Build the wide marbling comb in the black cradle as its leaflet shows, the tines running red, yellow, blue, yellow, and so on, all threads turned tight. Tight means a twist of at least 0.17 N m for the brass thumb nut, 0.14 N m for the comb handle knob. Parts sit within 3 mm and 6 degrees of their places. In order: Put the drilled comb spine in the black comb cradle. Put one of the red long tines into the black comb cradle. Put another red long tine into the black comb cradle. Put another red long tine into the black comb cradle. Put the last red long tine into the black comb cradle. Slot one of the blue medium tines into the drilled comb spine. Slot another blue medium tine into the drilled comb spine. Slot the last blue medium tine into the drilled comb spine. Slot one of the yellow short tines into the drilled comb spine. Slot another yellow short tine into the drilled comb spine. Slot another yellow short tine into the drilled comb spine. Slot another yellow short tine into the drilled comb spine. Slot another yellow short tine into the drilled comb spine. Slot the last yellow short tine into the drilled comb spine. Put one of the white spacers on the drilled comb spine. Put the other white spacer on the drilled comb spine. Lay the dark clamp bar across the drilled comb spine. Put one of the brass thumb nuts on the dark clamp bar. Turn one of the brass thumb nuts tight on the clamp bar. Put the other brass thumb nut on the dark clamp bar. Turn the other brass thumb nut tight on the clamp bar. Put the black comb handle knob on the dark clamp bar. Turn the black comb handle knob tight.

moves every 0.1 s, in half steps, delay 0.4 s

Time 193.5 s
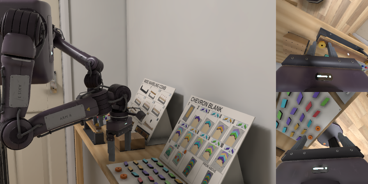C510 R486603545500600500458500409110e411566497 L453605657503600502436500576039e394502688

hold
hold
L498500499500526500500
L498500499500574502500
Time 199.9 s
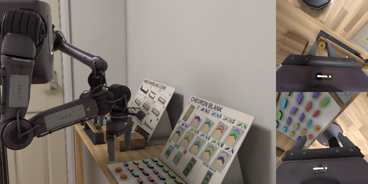C510 R486603545500600500458500409110e411566497 L453605657500600500427500568034e394504688

hold
hold
hold
hold
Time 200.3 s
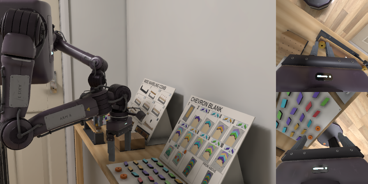C510 R486603545500600500458500409110e411566497 L453605657500600500427500568024e394504688

L497498497500550500500e504496501
L497498497500600500500
L498498499500614500500
L498498499500616500500
L498498499500616500500
L497498497500616500500
L497498497500616500500
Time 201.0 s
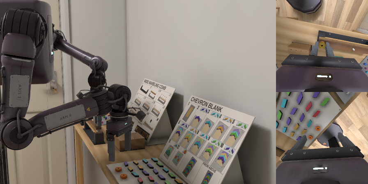C510 R486603545500600500458500409110e411566497 L453606657500600500489500599024e395503688

L497498497500618500500
L497498497500618500500
L497498497500616500500
L497498497500616500500
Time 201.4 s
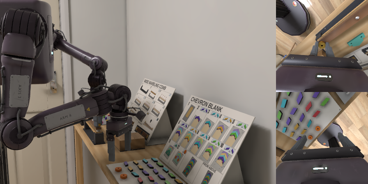C510 R486603545500600500458500409110e411566497 L453606657500600500571500570024e395503688

L497498497500616500500
L498498499500616500500
L498498499500616500500
L498498499500618500500
